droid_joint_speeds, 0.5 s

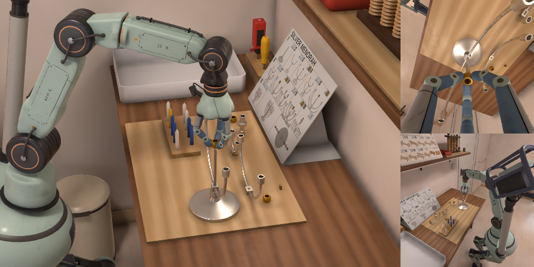R joints 26 8 82 5 79 -22, 430 -193 230, 0 0 -100, 100 -9 0, 17, tips 0 -16 146, 16 9 146, -14 8 147. Torso joints 143. Base. Camera 27 -1601 1201, 21 81 -54, 97 -25 0

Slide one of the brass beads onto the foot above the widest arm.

[0.00, 0.01, 0.06, 0.00, -0.07, 0.00, 0.99, 0.000, 0.000, 0.000, 0.000, 0.000, 0.000, 0.000, 0.000, 0.000, 0.000, 0.000, 0.000, 0.000]
